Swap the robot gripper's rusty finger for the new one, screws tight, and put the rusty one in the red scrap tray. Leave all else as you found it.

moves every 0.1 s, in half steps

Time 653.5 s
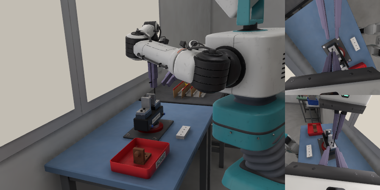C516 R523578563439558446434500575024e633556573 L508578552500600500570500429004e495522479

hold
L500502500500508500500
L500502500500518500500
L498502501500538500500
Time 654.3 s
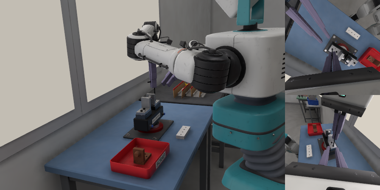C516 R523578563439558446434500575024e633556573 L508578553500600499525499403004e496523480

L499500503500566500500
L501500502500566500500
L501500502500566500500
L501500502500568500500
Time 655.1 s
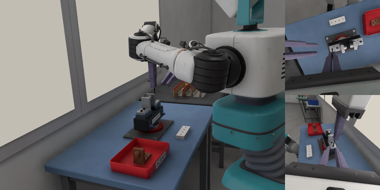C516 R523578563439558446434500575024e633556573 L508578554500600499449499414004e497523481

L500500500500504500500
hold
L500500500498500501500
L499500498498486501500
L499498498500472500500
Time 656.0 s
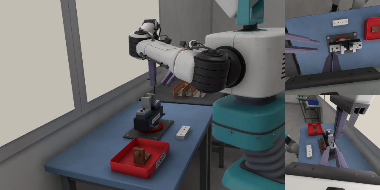C516 R523578563439558446434500575024e633556573 L508575553500600499462499408004e498521481

L500480500
hold
hold
hold
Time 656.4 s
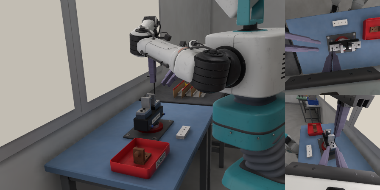C516 R523578563439558446434500575024e633556573 L508573553500600499462499408004e498520481

R508488512505502503506 L503488501502498499500
R517472526512504505500 L506478504503494497500
R532448542523508505500 L517474520508482493500
R545430555529512505500 L533482538515466487500
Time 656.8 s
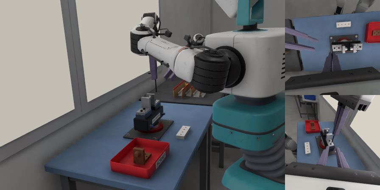C516 R528570569434562457438488578030e638553573 L511569556504600504471505404004e499519481

R555416560533514506500 L552496557522448476500
R561412560535514505500 L563510572524434465500
R565408557536514507500 L566508575524426457500
R568408554534514508500 L568498575522426451500
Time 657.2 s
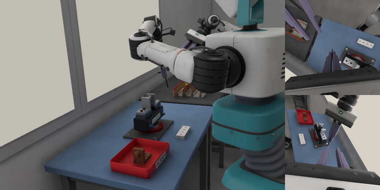C516 R541551582427566482448465578030e651543573 L524570571522594526524521405004e498523481

R569406551536518507500 L566482569518428446500
R568406549538520507500 L565468563513430441500
R565412551538520507500 L559450559508434434500
R556422549538522509500 L551434555505438431500
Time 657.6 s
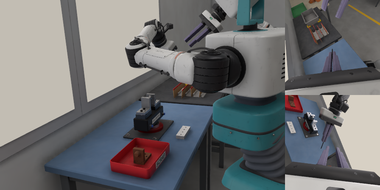C516 R556531593423563512462441571030e663536569 L538561585542576550574504433004e495529480

R531446543532518507500 L546416550502442428500
R509474533520512504500 L539400544499446427500
R490496522509506503500 L529392537496454428500
R485508511 L522394529495462432500
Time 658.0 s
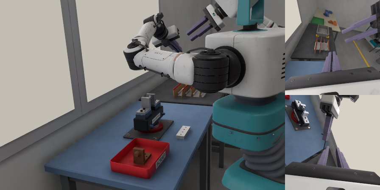C516 R558526599423558526470430565030e666534567 L546539594554551567584458464004e494531480

R490510503 L515416520496474449500
L508444512498484467500
R500500500 L504472505499492484500
L501492502
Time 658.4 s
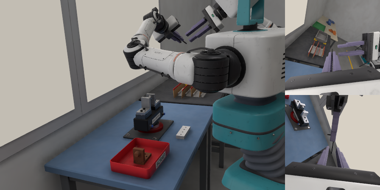C516 R557527600423558526470430565030e666535567 L548529596556541572576441474004e494530480

hold
L500500500
hold
B500500505
B500500513
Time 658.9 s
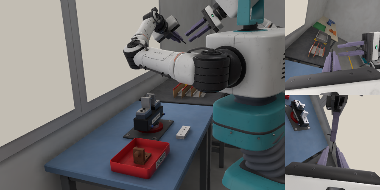C516 R555527599423558525469430565030e665535568 L546529595556541572576441475004e494530479

B500500523
R497500499 L497500499 B500500532
B500500541
R497500499 L497500499 B500500549
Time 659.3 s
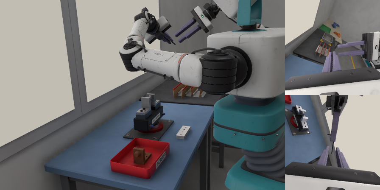C516 R539527594420558517462430561030e654535574 L531529589548541578579441483004e491530470

R497500499502500499500 B500500556
B500500562
B500500568
R498500501 L499500498500498500500 B500500573
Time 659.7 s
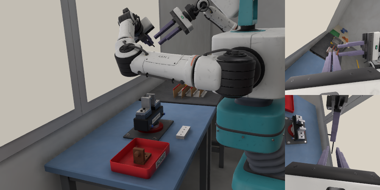C516 R512527581419558501451430552030e629535583 L504529574531541586580441499004e489530450

B500500576
R499500498 B500500579
L500500500 B500500580
B500500581
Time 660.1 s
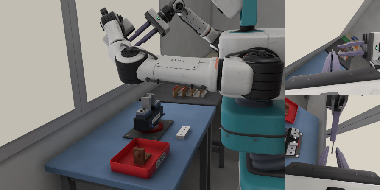C516 R482527557421558482440430539030e596535587 L476529549509541591578441519004e492530424

B500500580
B500500578
B500500574
B500500570
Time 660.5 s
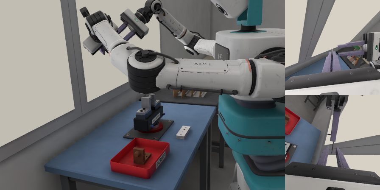C516 R460527528427558464433430524030e563535584 L456529518488541590572441536004e500530401

B500500565
B500500559
L501500502 B500500552
R501500502 B500500545
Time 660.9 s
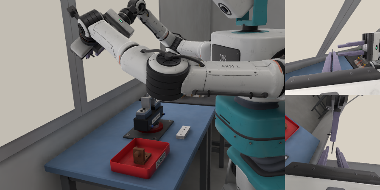C516 R449527503434558452429430512030e539535576 L446529494473541587564441548004e510530385

B500500537
R501500502 L501500502 B500500527
B500500518
R502500506 L501500504 B500500509
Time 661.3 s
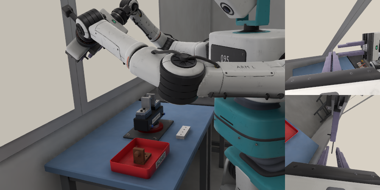C516 R445527493438558447429430506030e528535570 L443529483466541585561441553004e516530378

hold
hold
hold
L500500500500502500500
